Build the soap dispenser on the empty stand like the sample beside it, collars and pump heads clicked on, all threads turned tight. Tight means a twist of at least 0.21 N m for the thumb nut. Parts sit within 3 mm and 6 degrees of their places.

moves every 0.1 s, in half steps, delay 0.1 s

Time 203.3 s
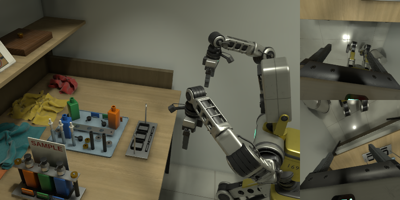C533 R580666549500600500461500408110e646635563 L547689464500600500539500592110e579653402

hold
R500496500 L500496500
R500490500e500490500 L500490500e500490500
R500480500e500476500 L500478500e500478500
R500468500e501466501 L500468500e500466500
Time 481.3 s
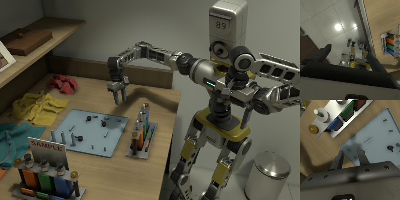C533 R459707550508599491421501439041e493658616 L569636431500600500432500574110e638603435

R388572528510584507497
R390570529509584506500
R393570529510582504500
R403566528510574501500
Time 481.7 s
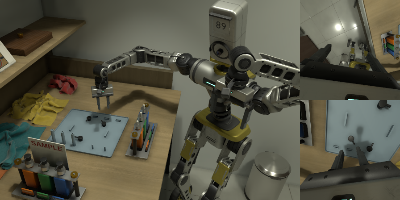C533 R435723557501600495400501498038e488665608 L569636431500600500432500574110e638603435

R417560522508562500500e474528438
R439548516507546501500e477516446
R459536507506532503500e488514460
R479524502503516503500
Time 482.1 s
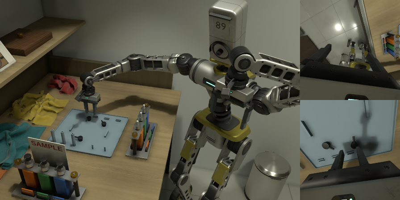C533 R421733561500600500406500535038e483669596 L569637431500600500432500574110e638603435

R493514501
R499506501500500500500
hold
hold
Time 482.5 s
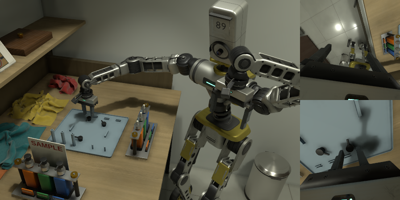C533 R420735561500600500407500537038e483670595 L569637431500600500432500574110e638603435

hold
hold
R501514499499498501500
R500528497
R501532499500498500500
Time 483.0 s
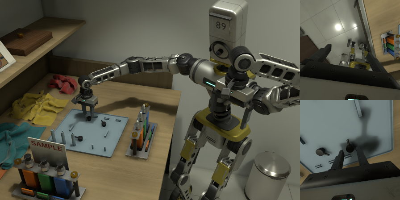C533 R420737561500600500407500536038e483671595 L569637431500600500432500574110e638603435

R500528500
R500516500
hold
hold
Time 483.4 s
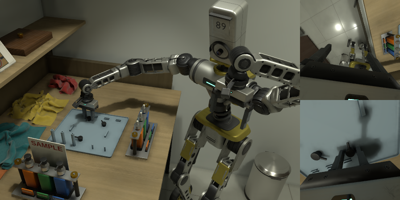C533 R420742561500600500406500535038e483673594 L569637431500600500432500574110e638603435

R500500500500500500479
hold
hold
hold
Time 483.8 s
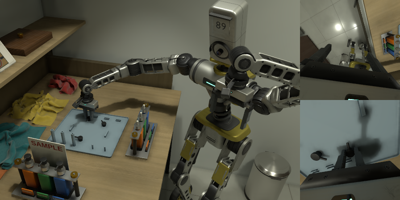C533 R420742561500600500406500535025e483673594 L569637431500600500432500574110e638603435

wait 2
R500488500
R504474499500498500500
R513458490500490500500
R525446480500482500500
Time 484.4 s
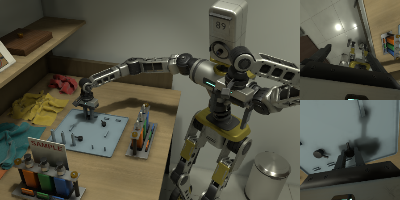C533 R422737560500600500405500532025e483671596 L569637431500600500432500574110e638603435

R545438466500470500500
R563436453500458500500
R577440441500446500500
R587446434500438497500
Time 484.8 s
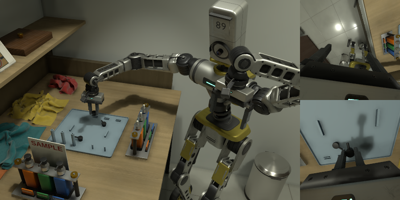C533 R437722548499600500400499496025e485666602 L569637431500600500432500574110e638603435

R591450430500436497500
R593450429501436499500
R593452429501436499500
R593452429499436499500
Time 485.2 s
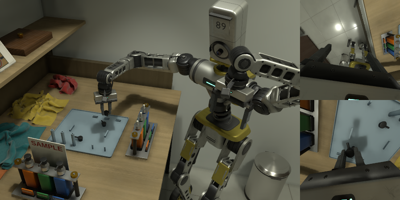C533 R455712535499600500411499455025e484665600 L569637431500600500432500574110e638603435

R593450429499434499500
R593450429501434499500
R593452429501436499500
R589454430499438499500e480476432
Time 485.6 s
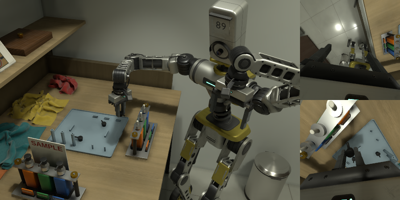C533 R475701519499600500443500418025e480665589 L569637431500600500432500574110e638603435

R580460439499446499500e483454441
R568470449500454500500e487458448
R548484463501466499500e493472456
R532496476501478499500e497486469
